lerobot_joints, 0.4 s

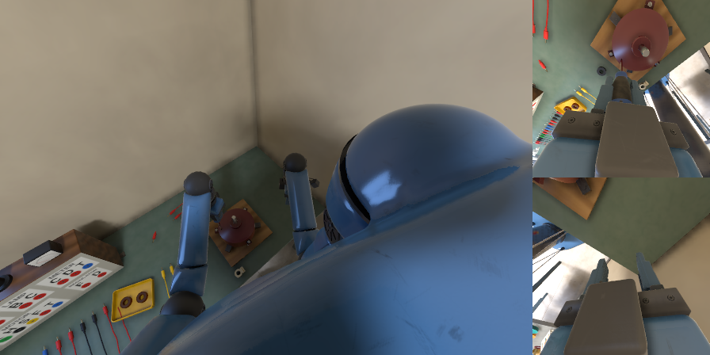R joints 31 -4 117 0 -112 -80, 351 -380 200, 0 0 -100, 75 -66 0, 52. L joints -39 21 92 0 -113 -18, 448 -84 243, 0 0 -100, -84 -54 0, 30. Torso joints 817. Base. Camera 86 -45 951, 44 -35 -83, -62 -78 0
{"right_j1.pos": 31.2, "right_j2.pos": -4.5, "right_j3.pos": 116.9, "right_j4.pos": 0.1, "right_j5.pos": -112.3, "right_j6.pos": -80.2, "right_grip.pos": 56, "left_j1.pos": -39.3, "left_j2.pos": 21.4, "left_j3.pos": 91.5, "left_j4.pos": -0.3, "left_j5.pos": -112.8, "left_j6.pos": -18.4, "left_grip.pos": 32, "t1.pos": 817.0, "forward.pos": 0.0, "left.pos": 0.0, "turn_left.pos": 0.0}

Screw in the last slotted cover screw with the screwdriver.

{"right_j1.pos": 31.2, "right_j2.pos": -4.5, "right_j3.pos": 116.9, "right_j4.pos": 0.1, "right_j5.pos": -112.3, "right_j6.pos": -80.2, "right_grip.pos": 56, "left_j1.pos": -44.0, "left_j2.pos": 19.8, "left_j3.pos": 94.7, "left_j4.pos": -0.1, "left_j5.pos": -114.3, "left_j6.pos": 37.8, "left_grip.pos": 22, "t1.pos": 817.0, "forward.pos": 0.2, "left.pos": -0.2, "turn_left.pos": 0.0}
